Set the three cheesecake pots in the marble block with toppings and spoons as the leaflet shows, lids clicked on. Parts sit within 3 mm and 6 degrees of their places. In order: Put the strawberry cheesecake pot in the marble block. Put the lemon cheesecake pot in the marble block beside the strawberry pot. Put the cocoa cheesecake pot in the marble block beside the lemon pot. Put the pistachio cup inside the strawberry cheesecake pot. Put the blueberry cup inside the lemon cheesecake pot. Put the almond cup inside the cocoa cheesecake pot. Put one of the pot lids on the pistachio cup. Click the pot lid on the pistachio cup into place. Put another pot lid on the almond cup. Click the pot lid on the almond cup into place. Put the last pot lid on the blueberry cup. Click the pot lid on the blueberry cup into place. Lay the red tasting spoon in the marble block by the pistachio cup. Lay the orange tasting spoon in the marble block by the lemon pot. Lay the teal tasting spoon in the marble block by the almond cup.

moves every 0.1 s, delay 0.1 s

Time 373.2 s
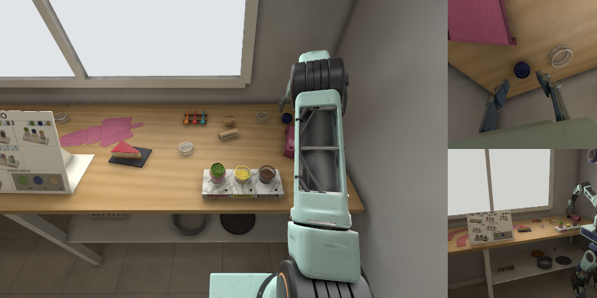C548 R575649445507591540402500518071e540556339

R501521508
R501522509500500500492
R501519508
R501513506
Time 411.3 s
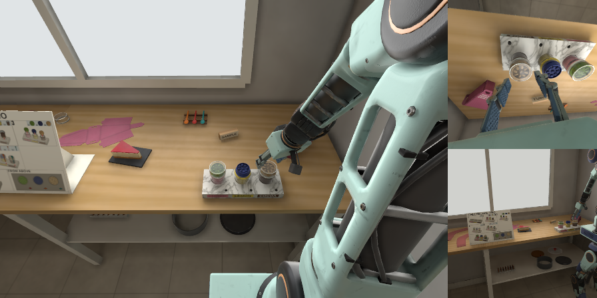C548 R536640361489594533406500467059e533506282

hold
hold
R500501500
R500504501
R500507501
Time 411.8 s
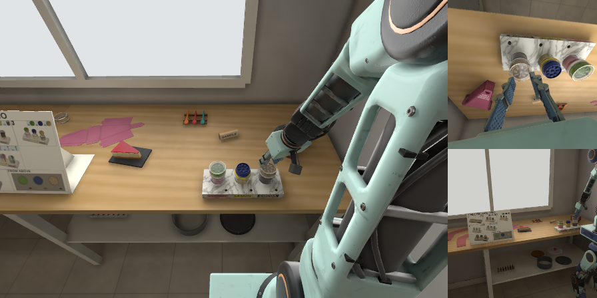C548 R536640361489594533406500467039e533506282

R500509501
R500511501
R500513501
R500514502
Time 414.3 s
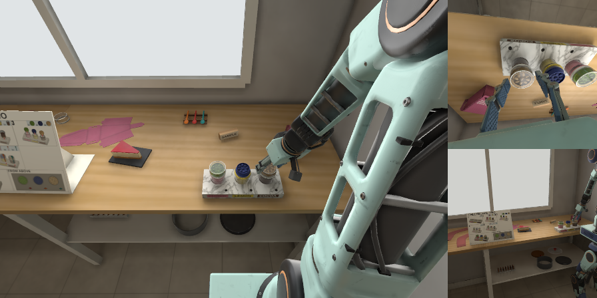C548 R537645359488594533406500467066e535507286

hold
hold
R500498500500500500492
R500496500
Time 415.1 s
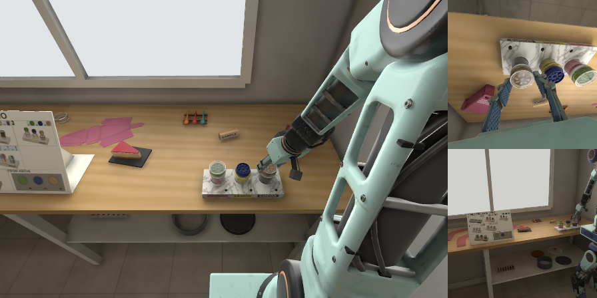C548 R537644359488594533406500467058e534507285

R500503500500500500510
R500502500500500500509
hold
hold
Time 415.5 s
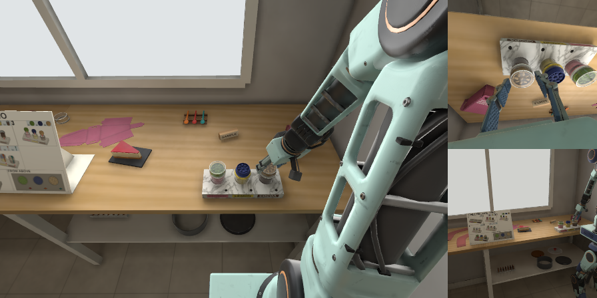C548 R537645359488594533406500467064e534507286

hold
hold
R501490498
R501479496
R501472496
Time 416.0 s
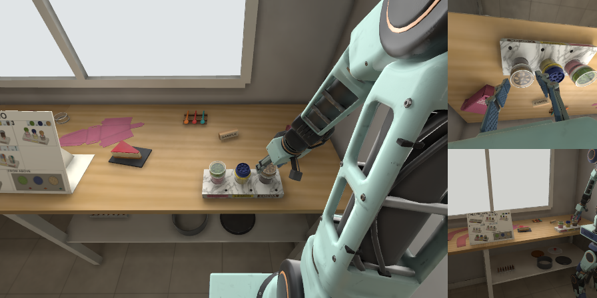C548 R537643358488594533406500467067e534507284

R501473498
R501484500
hold
R500500501
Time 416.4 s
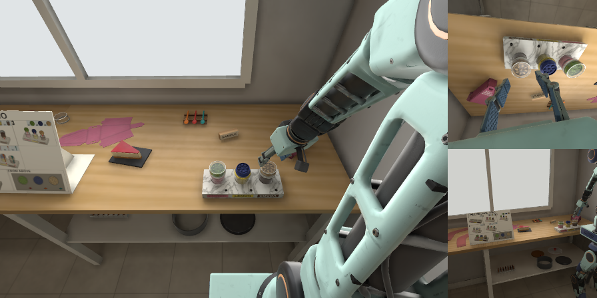C548 R537633358488594533406500467067e532504274

hold
hold
B500501500
B500503500
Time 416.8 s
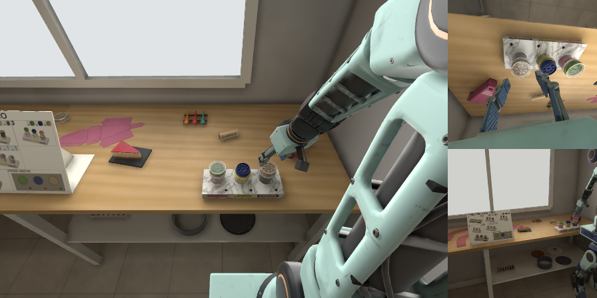C548 R537633358488594533406500467067e532504274

B500506500
B501509500
B501511500
B502513500
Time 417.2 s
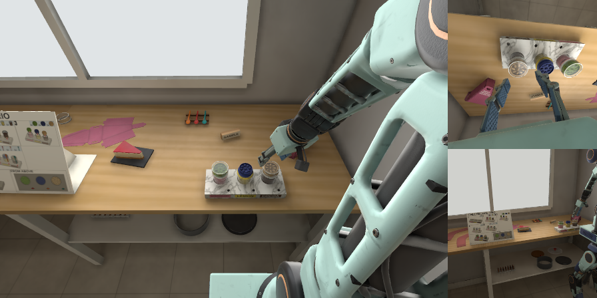C548 R537633358488594533406500467067e532504274

B502515500
B502517500
B501519500
B502521500
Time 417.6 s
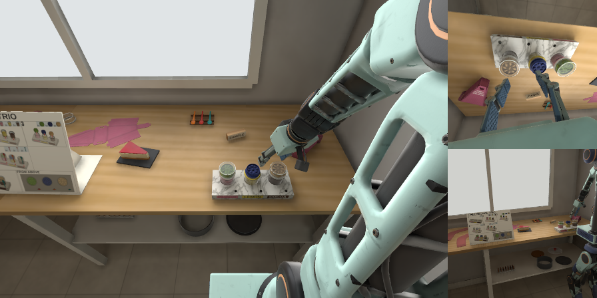C548 R537633358488594533406500467067e533504274

B502523500
B503525500
B503527500
B503529500
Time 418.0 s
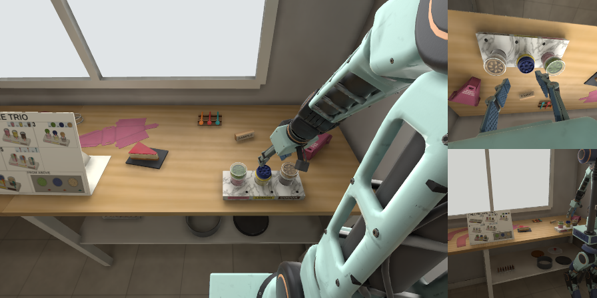C548 R537633358488594533406500467067e533504274

B503531500
B503532500
B503534500
B503535500
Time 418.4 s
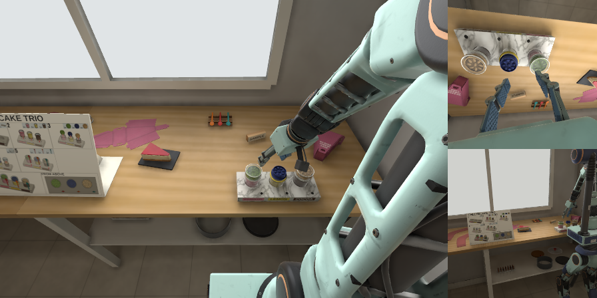C548 R537633358488594533406500467067e532504274

B504536500
B504537500
B504537500
B504538500
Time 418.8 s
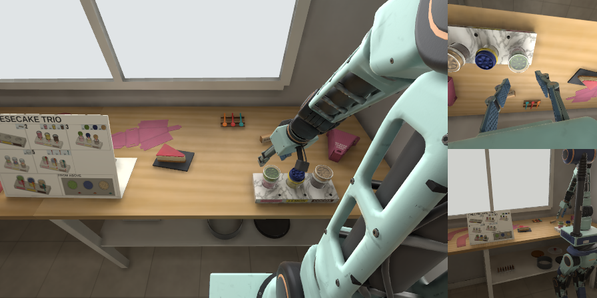C548 R537633358488594533406500467067e534504274

B504539500
B504540500
B504541500
B504540500
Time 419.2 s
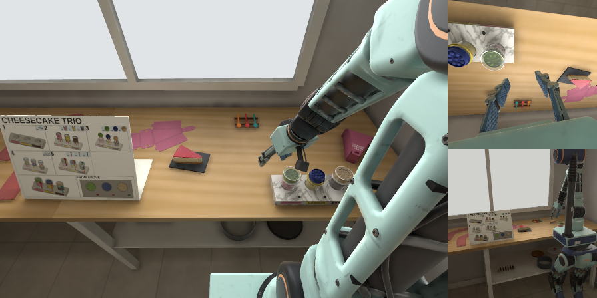C548 R537633358488594533406500467067e534504274

B504540500
B504541500
B504541500
B504540500
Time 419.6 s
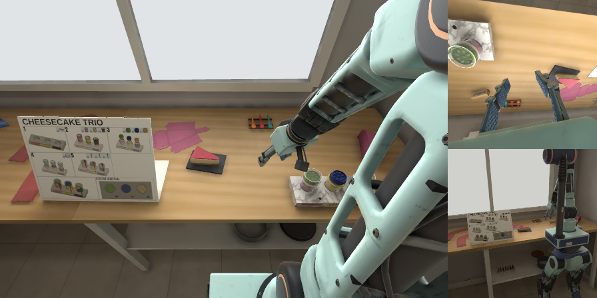C548 R537633358488594533406500467067e534504274

B504540500
B504539500
B504538500
B504537500
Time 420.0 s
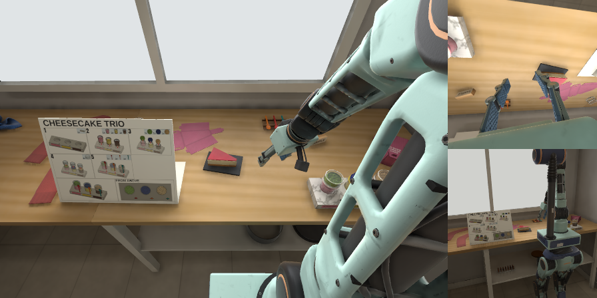C548 R537633358488594533406500467067e534504274

B504536500
B503536500
B503534500
B503533500
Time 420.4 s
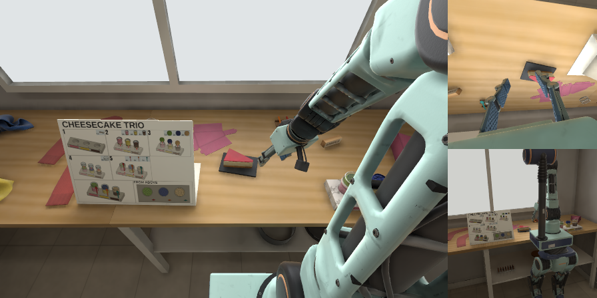C548 R537633358488594533406500467067e534504274

B503531500
B503530500
B503528500
B503526500
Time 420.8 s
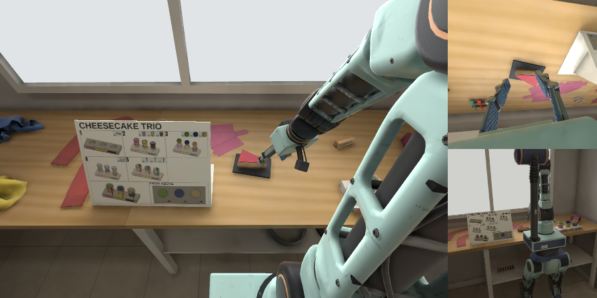C548 R537633358488594533406500467067e534504274

B503525500
B502523500
B502521500
B502518500
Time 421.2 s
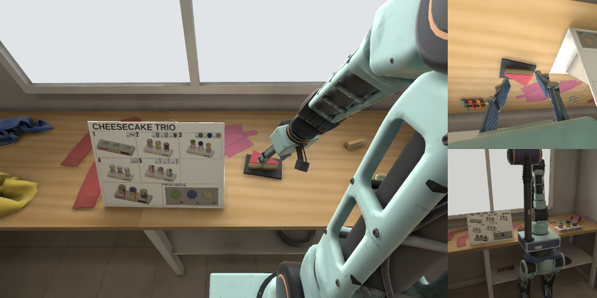C548 R537633358488594533406500467067e533504274

B502516500
B501514500
B501513500
B501510500
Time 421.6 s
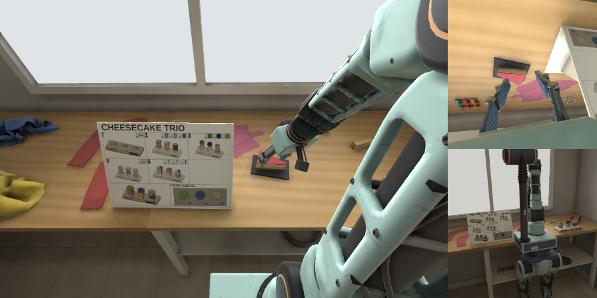C548 R537633358488594533406500467067e533504274

B501507500
B501505500
hold
hold
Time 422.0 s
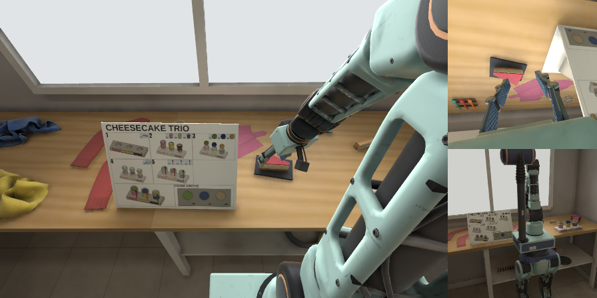C548 R537633358488594533406500467067e532504274

hold
R501486500500499500514
R500475503500498500500
R501480520501497500500
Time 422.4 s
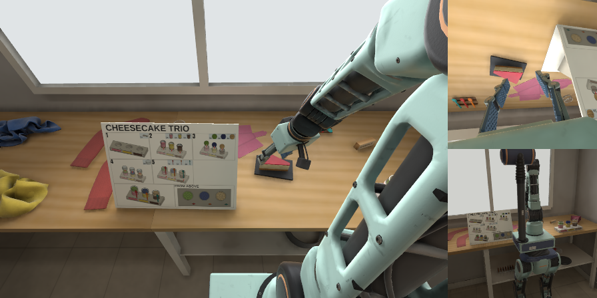C548 R537629358488594533406500466074e532504272

R501494541501496501500
R498501554500496501500
R494501553501496500500
R484499548502496500500
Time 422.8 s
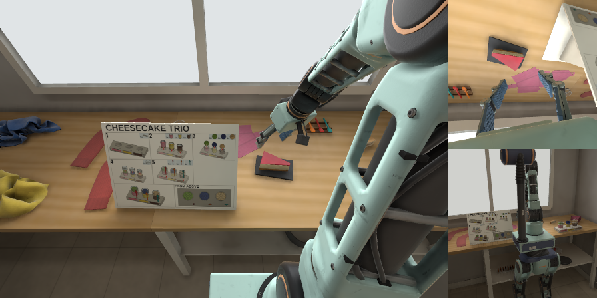C548 R537626372485593533408499461081e532506281

R473499544502496501500
R463500539501496501500
R457500532501497500500
R453499526502497500500
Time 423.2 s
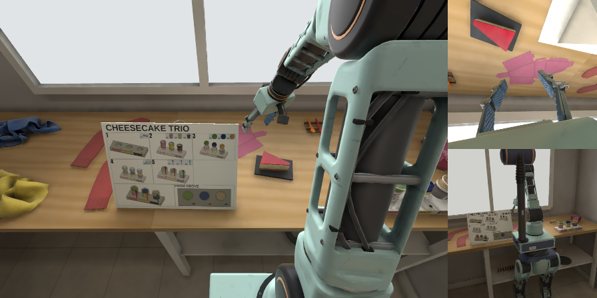C548 R524626393483593532411499455081e530511296

R451499523502496501500
R451500522502496501500
R452500521502496500500
R449500520502496501500
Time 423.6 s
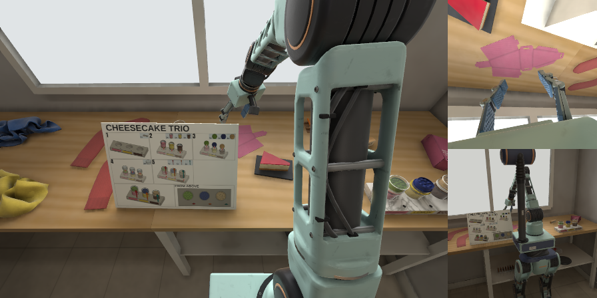C548 R504626404481592533413500450081e523516304

R449500519501496501500
R450500519501496501500
R450500520501496501500
R451500520501497501500
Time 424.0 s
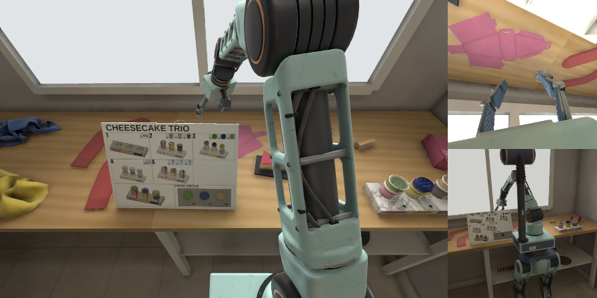C548 R482625412478592533416500445081e515522311

R451501520e472521514
R450502520501499500500
R452507519
R466522518
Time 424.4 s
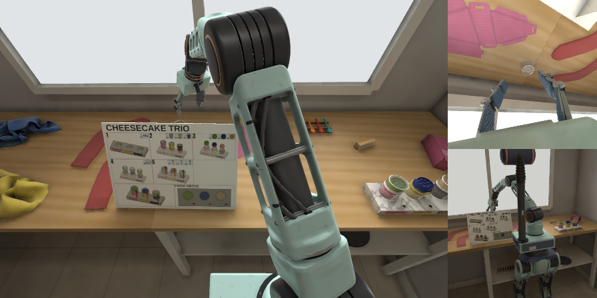C548 R460626421477592533418500443081e503532318

R479537516
R487543515
R490541515
R493532512
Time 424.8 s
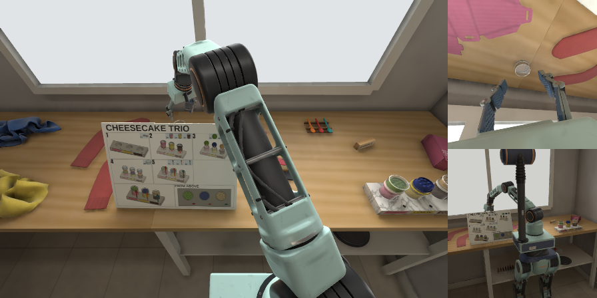C548 R451639427477592533418500443081e496546326

R495523508
R497512505
R499507503
hold
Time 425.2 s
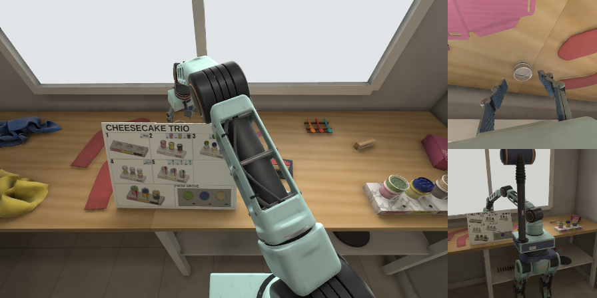C548 R449650431477592533418500443081e494555331

hold
hold
R497508503500500500493
R494518508
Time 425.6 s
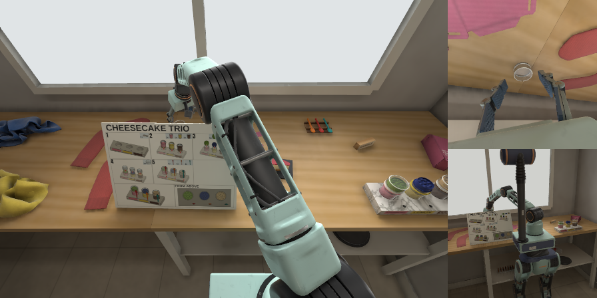C548 R448651432477591533418500443081e494555331

R492527511
R491528512500500500494
R493523509
R495517506
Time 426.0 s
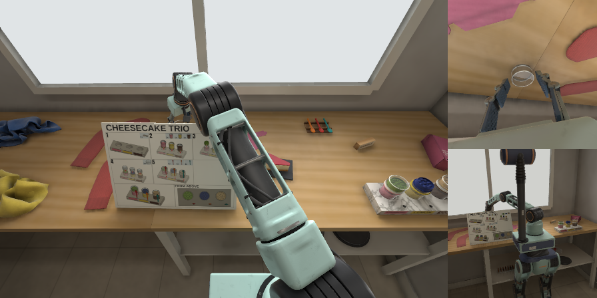C548 R445661436477592533418500443068e492567335

R498508504
hold
hold
R500499500501500501488
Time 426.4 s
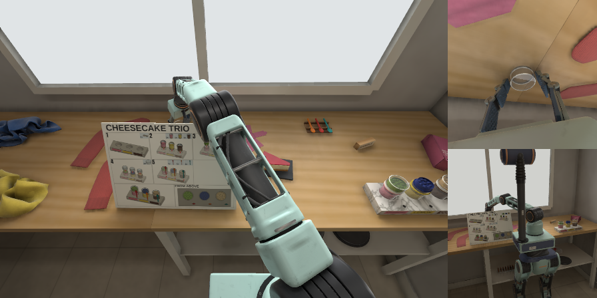C548 R444665437477592533418500443068e491573337

hold
R500500499500500500500
hold
hold
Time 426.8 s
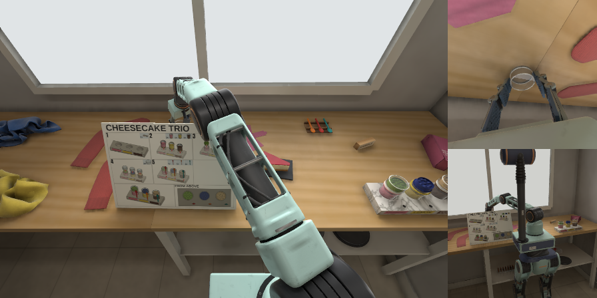C548 R444665437476591534418500443059e492572336

hold
R500486500
R500470500500501500500
R500455500500504500500
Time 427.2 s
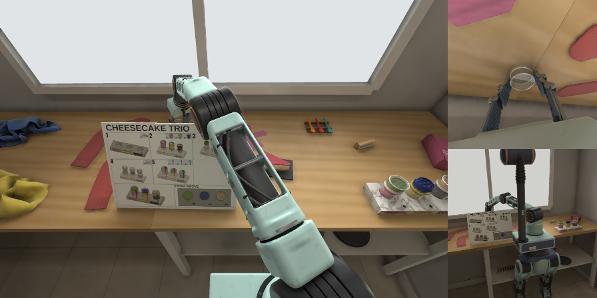C548 R444661437476591534418500443058e492570336

R503450499500507500500
R514451497500509500500
R528457494499510499500
R541469491499510499500
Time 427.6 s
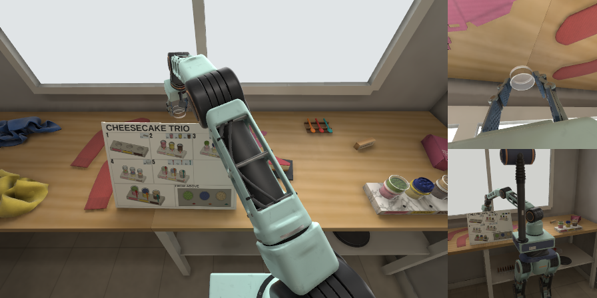C548 R448640436480591536412500453058e492558332

R550481489500510500500
R555491489500510500500e516466484
R556495489499510500500e515473486
R554499488499510500500
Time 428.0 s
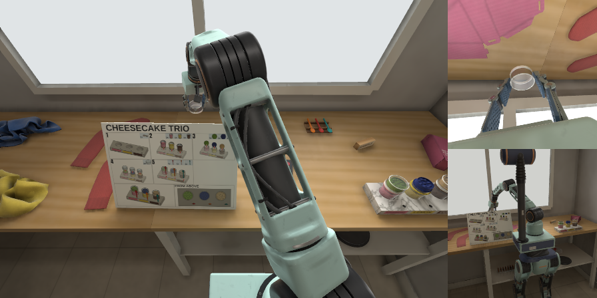C548 R470632432486591539406500466058e498541324

R554500488500510499500
R555500488500510499500
R554501488499510500500
R556501489499510500500
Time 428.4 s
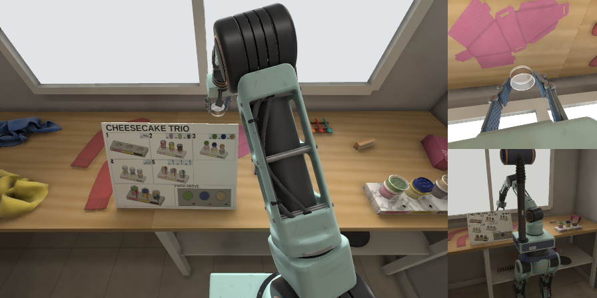C548 R494632426492591541402500481058e506532319

R555500489499510499500
R555500488499510499500
R555500488500510500500
R556500488500511500500
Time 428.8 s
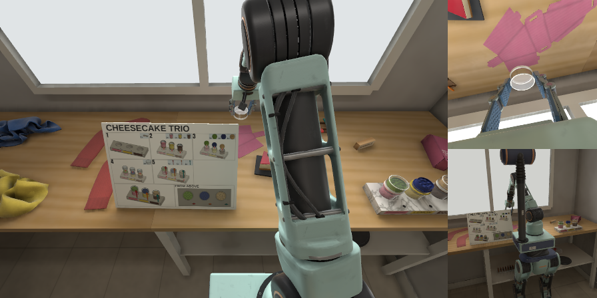C548 R518632421498591541400500496058e514526316

R554500488500510499500
R554501486499510499500
R554500484499510500500
R554500483500510500500
